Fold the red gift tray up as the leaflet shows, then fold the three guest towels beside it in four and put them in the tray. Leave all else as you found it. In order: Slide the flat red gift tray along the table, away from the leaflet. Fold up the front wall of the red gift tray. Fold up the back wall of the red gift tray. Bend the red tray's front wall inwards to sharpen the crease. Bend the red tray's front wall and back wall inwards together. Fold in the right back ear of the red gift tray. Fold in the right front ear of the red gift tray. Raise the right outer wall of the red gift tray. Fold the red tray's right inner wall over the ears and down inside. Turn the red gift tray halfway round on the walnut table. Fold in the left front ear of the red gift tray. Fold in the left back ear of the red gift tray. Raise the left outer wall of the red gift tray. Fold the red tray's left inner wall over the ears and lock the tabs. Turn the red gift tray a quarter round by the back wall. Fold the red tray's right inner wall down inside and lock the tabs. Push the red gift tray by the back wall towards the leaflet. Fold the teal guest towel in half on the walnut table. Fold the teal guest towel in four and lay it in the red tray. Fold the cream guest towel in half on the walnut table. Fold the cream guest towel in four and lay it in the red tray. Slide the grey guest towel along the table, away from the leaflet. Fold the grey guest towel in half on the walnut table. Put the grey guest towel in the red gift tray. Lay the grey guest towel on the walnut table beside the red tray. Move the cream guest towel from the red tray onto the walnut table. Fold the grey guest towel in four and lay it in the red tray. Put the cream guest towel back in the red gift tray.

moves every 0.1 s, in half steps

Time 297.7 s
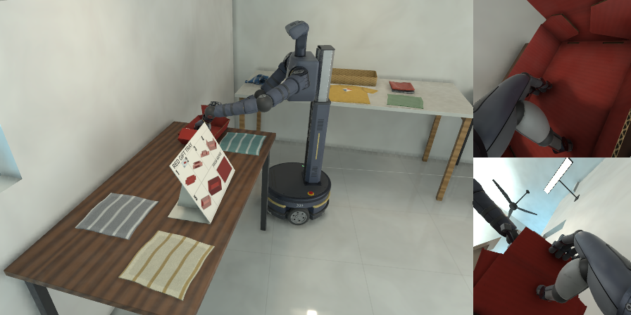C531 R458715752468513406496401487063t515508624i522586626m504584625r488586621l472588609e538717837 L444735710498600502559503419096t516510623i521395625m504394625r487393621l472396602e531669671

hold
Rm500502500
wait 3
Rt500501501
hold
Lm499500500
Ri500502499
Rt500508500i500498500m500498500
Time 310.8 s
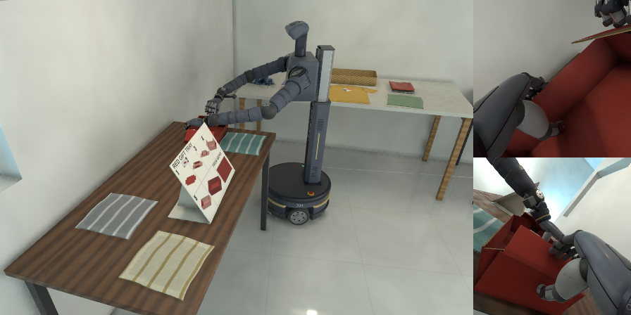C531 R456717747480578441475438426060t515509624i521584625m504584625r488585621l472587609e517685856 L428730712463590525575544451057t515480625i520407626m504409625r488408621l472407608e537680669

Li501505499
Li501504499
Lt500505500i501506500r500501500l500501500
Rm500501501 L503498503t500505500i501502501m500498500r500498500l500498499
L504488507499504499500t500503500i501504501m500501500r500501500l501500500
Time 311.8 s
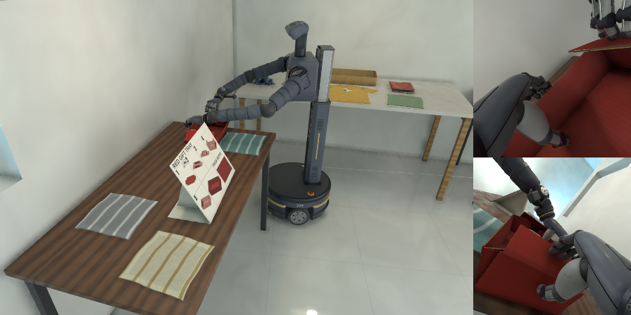C531 R456717747480578441475438426061t515509624i521584625m504586626r488585621l472587609e517685856 L429727713468592524573540444082t515502624i522405625m504405625r487404621l472404606e536677669

Rm501499500 L501496501496508496500t500502500i499498500m500498500r500499500l500499500
L504498502496508496500t500506500i499495500m500494500r500494500l500496498
L504498502496508496500t500503500i500497500m500498500r500498500l500499499
Rm500498500 L504500502496508493500t500505499i500495499m500494500r500494500l500495497
L503504503496508493500t500501500i500499500m500498500r500498500l499496498
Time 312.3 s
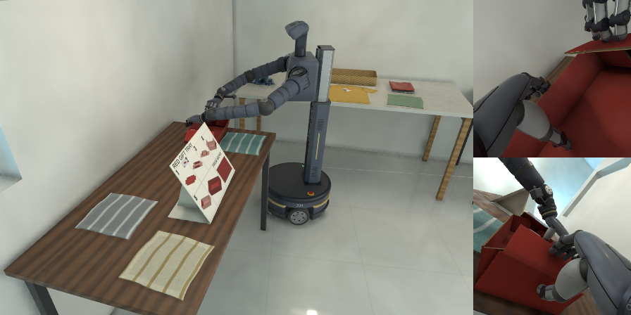C531 R456717747480578441475438426061t515509624i521584625m504586626r488585621l472587609e517685856 L430726714475594523570534438096t515509624i521398625m504398626r487398622l473402605e534674670

L501506504495510494500t500504499i500496499m500494500r500494500l499494497
Rm500498499 L500506503493510496500t500503499r500496500l499495497
L501512501496508496500i500498499
Rm500497499 L503516503
Rm500498500 L503520500
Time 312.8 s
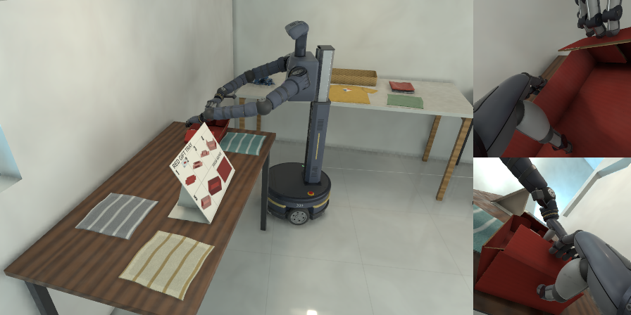C531 R456717747480578441475438426060t515509624i521585625m504584625r488585621l472587609e517685856 L430728714479595521568530433096t515512623i520392623m504394626r487393622l473399604e531675673

L501518499i502502501
L501516499i502504502
L503516500
Rm500499501 L504516502497504500500i502508503
L507516502497510497500i502510504
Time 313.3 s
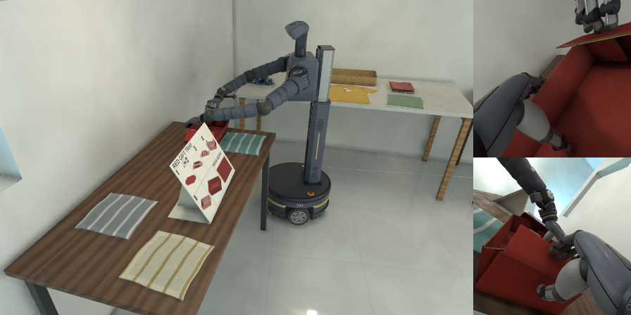C531 R456717747480578441475438426060t515509624i521585625m504583625r488585621l472587609e517685856 L430730715479595522566531432096t515512623i521390623m504393626r487393622l473399604e531676673

Rm501500501 L508514503497514497500i502510504
L507512504499516499500i502509503
L507512504497516500500i501508503
Rm499501500 L508510506497516500500
L508508506499516499500
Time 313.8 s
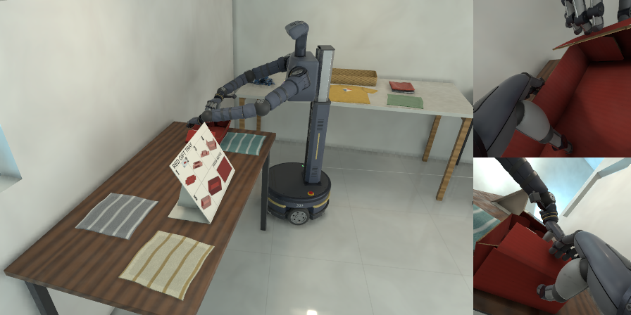C531 R456717747480578441475438426060t515509624i521584625m505583625r488585621l472587609e517686856 L432730715482595524557530424096t515512623i520397625m504393626r487393622l473399604e529677676

Rm499502501 L508510506499516499500i502503501
L508510506497516500500i502502500
L508510506497516500500i502501500
Rm499502501 L507508504497514500500i502500500
L506504503497512500500i502499500
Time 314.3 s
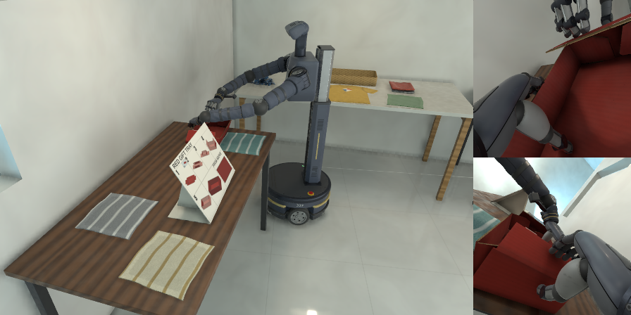C531 R456717747480578441475438426061t515509624i521584625m504585626r488585621l472587609e517686856 L433731716485596526548530417096t515512623i521397625m504393626r487393622l473399604e526678680

Rm499502500 Li502501500
hold
Rm500501500 Li502503501
L503504503500502500500i501503501
Li501504501
Li501504501
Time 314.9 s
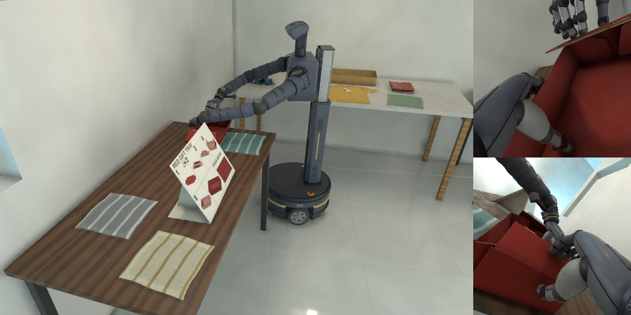C531 R456717747480578441475438426061t515509624i521584625m504586625r488585621l472587609e517686856 L434731717486596526546530416096t515512623i522400625m504393626r487393622l473399604e525678681

Li501504501
Rm500499500 Li500504501
Li500504501
Li500504501
Li500504501
Rm500498500
hold
hold
hold
hold
Rm499497500
hold
hold
Rm500497500
hold
hold
Rm500497500
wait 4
Rm500496500
hold
hold
Rm501497500
Li500502501
hold
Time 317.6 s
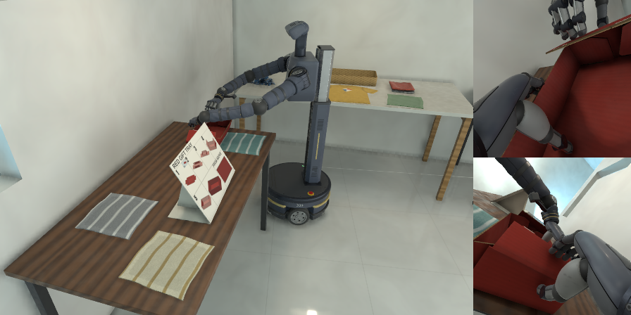C531 R456717747480578441475438426061t515509624i521584625m504584625r488585621l472587609e517685856 L434731717486595526546530416096t515512623i521403626m504393626r487393622l472399604e525678681

Li500502500
Li501501500
Li501500500
Rm499497500
Li501500500
hold
Rm500498500 Li501500500
hold
Lt500501500
Li500500499
Li499500500
L499500499499498501500
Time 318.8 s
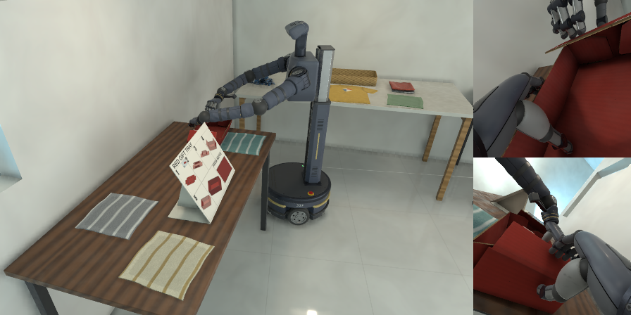C531 R456717747480578441475438426060t515509624i521584625m504584625r488585621l472587609e517685856 L434731717487596526546529416096t515512623i521402626m504393626r487393622l472398604e525678681

Rm499499499 L493482496501488501500i500502501
L486458494503478503500i500501501
L486442494503474503500i501495499e520466463
Rm500499500 L493440493500474500500i500492498
L506448492495476494500i500493498
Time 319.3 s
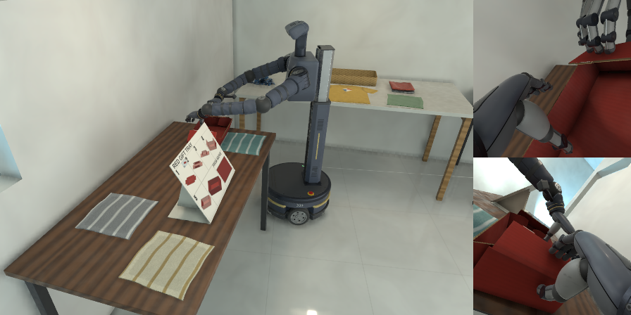C531 R456717747480578441475438426060t515509624i521585625m503584625r488585621l472587609e517685856 L431719715481596523562529427096t515513623i521398625m504393626r487393622l472398604e530672673

L520462489490478490500
Rm500500501 L532472487489478488500
L540480487488478487500
L549484488486478485500
Rm501500501 L554488485488478484500
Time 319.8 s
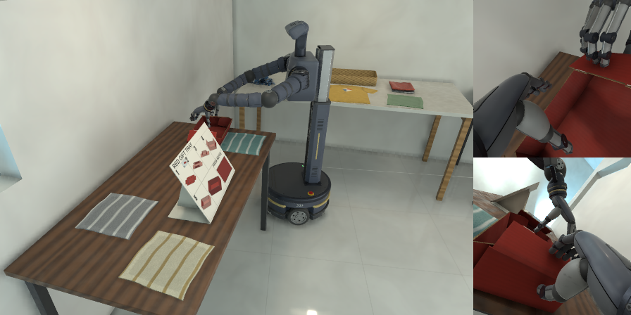C531 R456717747480578441475438426061t515509624i521585625m504584625r488585621l472587609e517685856 L442713711489599508578513439096t515513623i521395624m504393626r487393622l472398603e537661664

L557492485488480484500
L559498484489482485500
L559500484492484486500e535478476
Rm500499500 L560502482493484487500e535482479
L560502482493484487500
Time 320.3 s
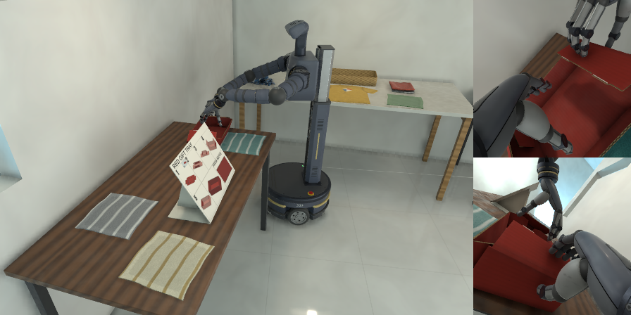C531 R456717747480578441475438426061t515509624i521585625m504585626r488585621l472587609e517685856 L459713706501600499588498452096t515513623i521395624m504393626r487393622l472398603e547654657

L562508481493484487500
L560512482496486490500
L556522484497490491500
Rm500498499 L540538487497494491500
L521552494496496493500
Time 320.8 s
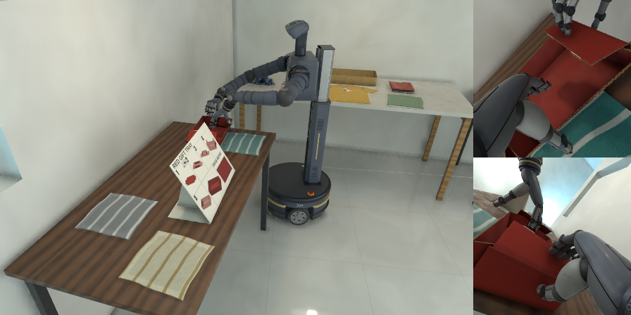C531 R456717747480578441475438426061t515509624i521585625m504585625r488585621l472587609e517685855 L472719702510599496592489461096t515513623i521395624m504393626r487393622l472398603e556655652

L507562499497498494500
L500564500499500496500
L500554500499500496500
L500538500
Rm500499501 L499522501499500499500e490500504
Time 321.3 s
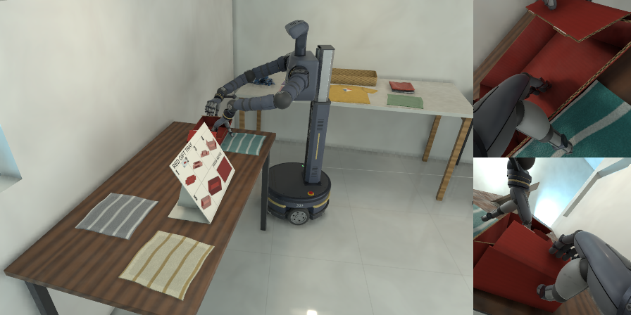C531 R456717747480578441475438426061t515509624i521585625m504584625r488585621l472587609e517685855 L473732702513599495591486462096t515513623i521395624m504394625r487393622l472398603e553658654

L497514500497500497500t500499500i500501500r500502500l500499499e488496505
L496508501497500494500t500494502i500503501m500501500
R499502499 L496506501496500490500t500484504i500509503m500506501r500504500l499500500
L494506503496500487500t500498501i501500500m500503500
L494506503496500487500i500498499l499498499
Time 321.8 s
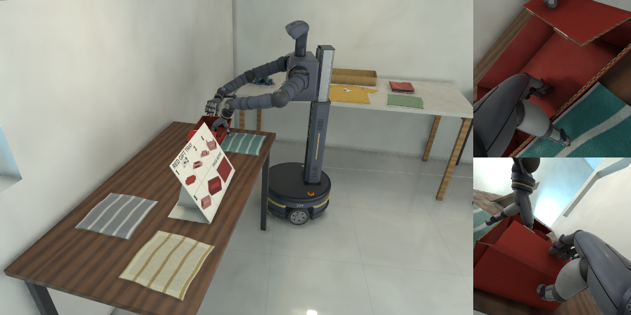C531 R456717747480578441475438426061t515509624i521584625m504584626r488585621l472587609e517685856 L471732703518598493591481462091t515505625i521401626m504398625r487397622l472400605e550658656

Lt500506498i500496499
Lt500503499
Lt500501500
hold
Lt500497501i500502500m500501501r500502500l500501500
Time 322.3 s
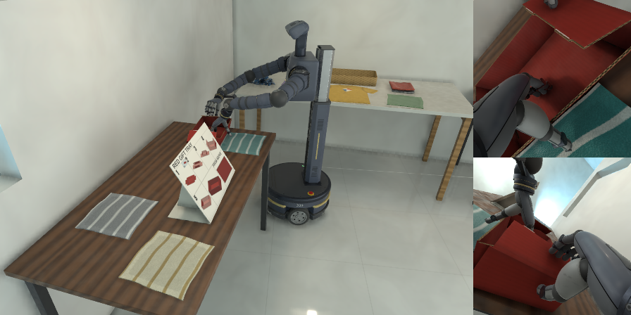C531 R456717747480578441475438426061t515509624i521584625m504585626r488585621l472587609e517685856 L471732703519598492590479462096t515510624i521398625m504399625r487398622l472400604e548658656

L499506499497500491500t500493502i500501500m500502501l500501500
Rm501499499 L497506500495500488500t500483503i500505501m500506501r500506500l500502501
L496506501496500490500t501472503i500511503m500509501
L497508500496500490500t501467501i500515503m500510501r500503500
Rm500499500 L499508499t501474499i500514502m500508500
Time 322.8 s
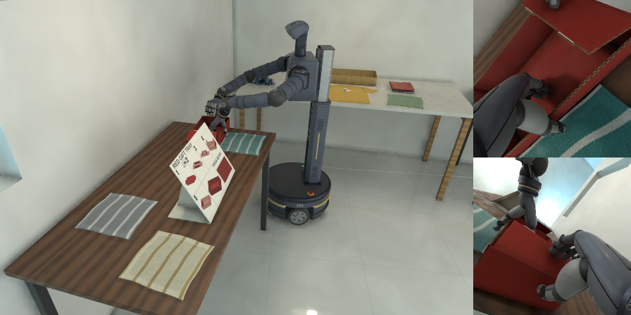C531 R456717747480578441475438426061t515509624i521585625m505584625r488585621l472587609e517685856 L470731703524597490589474463057t515479627i521406627m504408626r487403622l473404606e546657658

L500508500497500491500t501484497i499514502m500506500r500503500l500501501
Lt502482492i500523497m500522498r500508500l500506502
Lt501490494i500522496m500519498r500516500l500514503
Rm500500501 Lt500497497i500514496m500512499r500521500l500520502
Rm500500501 Lt499516502i500498499m500500501r500514500l500513501
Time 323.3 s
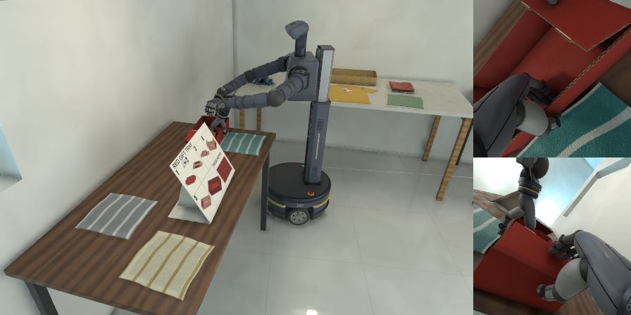C531 R456718747480578441475438426060t515509624i521584625m504584625r488585621l472587609e517685856 L470733703527596489588471463023t516467622i521430624m504429624r487423622l472422610e544657659

Lt499528503i500487501m500489502r500498500l500497500
Lt500530502i500481501m500482501r500486500l501487500
Lt500525500i500479500m500481501r500480500l500483497
Li500482499m500485500r500484500
L499504499499500499500i501482498m500485499l500492497
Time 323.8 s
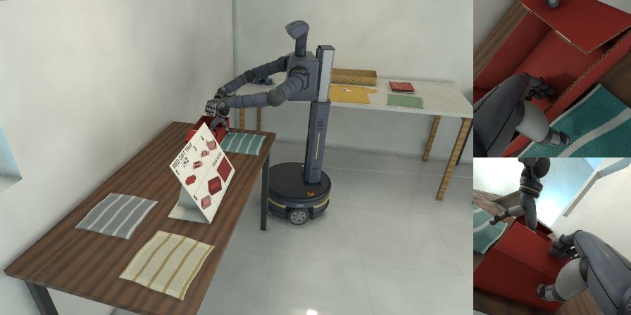C531 R456717747480578441475438426061t515509624i521584625m504585625r488585621l472587609e517685856 L470731703526596489588472463079t515503624i521409626m504409626r487404622l472405607e544657659

Lt500502500i501484498m500486499l500496498
L500508500i501486498m500487499l500497499
L503510497500500500500t500501500i500488498m500489499r500498500l500498499
L504510496501500501500t500503500i500491498m500489499r500497500l499495498
L506510497501500501500i500498499
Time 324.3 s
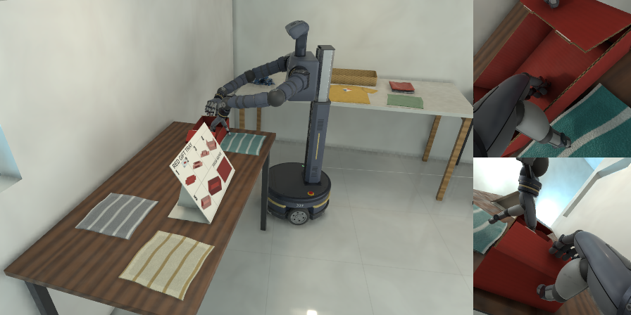C531 R456717747480578441475438426061t515509624i521584625m504585625r488585621l472587609e517685856 L470731703524597490589474463096t515507624i521391623m505400624r487400622l472401605e545657658

L506510497501500501500i500506502m499490500
Li500507502m499490500
Li500504501
hold
hold
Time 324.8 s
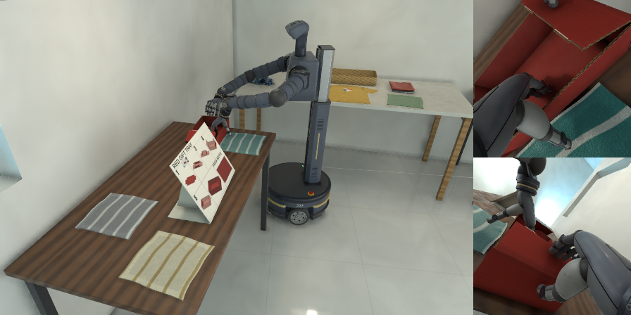C531 R456717747480578441475438426061t515509624i521584625m504585626r488585621l472587609e517685856 L471731703522597490590476463091t515507624i521404627m504399625r487399622l472399604e547657657

R502504493504494499500t500501500m500499499
R503504489509488497500r500499500l500499500
R506504486510484496500i500499500m500499500 Lm499492500
R506506486510486496500i501500500m500500501r500498500l500498500
R505506487513492496500t500506500i500497500m500499501
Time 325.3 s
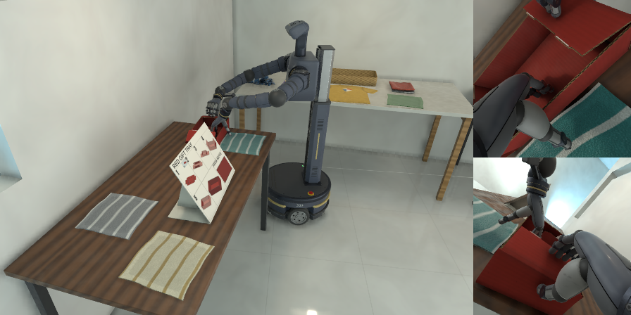C531 R458718745487583445481444419059t515510624i521584625m504584625r488584621l473585609e516683852 L471731703522597491590476463091t515507624i521404627m504399625r487399622l472399604e547657657

R503506489516498496500t501512500i500494500m500497500r500498500
R505506490519500496500t501519498i499490499m500495499
R505508490519500496500t501514498i500493499r500494500l500495500 Lm499492500
R503506489517500495500t501508499i500496500m501496500r500493500l500493500
R503506489517500495500t502504500i500499500l499496500
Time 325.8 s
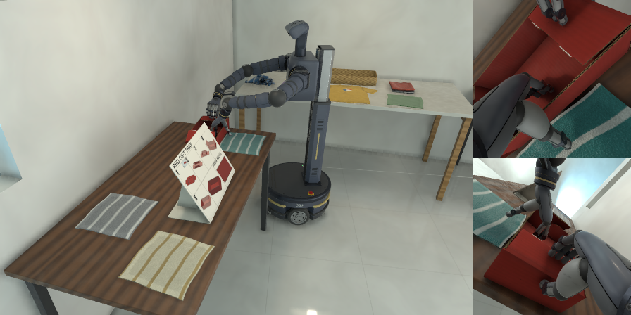C531 R459719744490591459480458412046t513517624i521577625m504579624r488577621l473579609e512673848 L471731703522597490590476463091t515507624i521404627m503399625r487399622l472399604e547657657

R505506490517498495500t502502500m500499501r500498500l500498500
R505508490517498495500t502500500r499501500l500501500
R503510492519500494500t502498500i500501500r499503500l500502500e494462473 Lm500492500
R502512496519500494500t502500500i500499500m500498500r500501500l500500499e494462470
R500512497519500496500t502507500i500497500m501498500r500496500l500496500e497472473
